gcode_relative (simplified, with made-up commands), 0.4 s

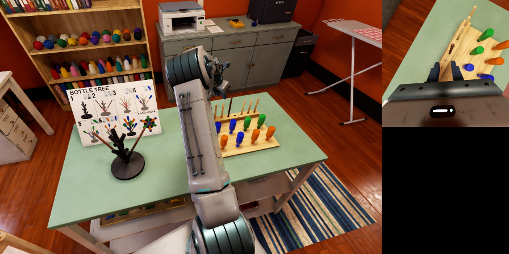R 605 -401 214, 12 -46 -88, -94 -33 5, 28. Base. Head -28 46. Camera -22 112 789, 62 -33 -71, -47 -88 0

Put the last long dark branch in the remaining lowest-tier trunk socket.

G91 G1 X-4.1 Y-45.7 Z-11.5 A-0.3 B-2.0 C-5.0 S28.2
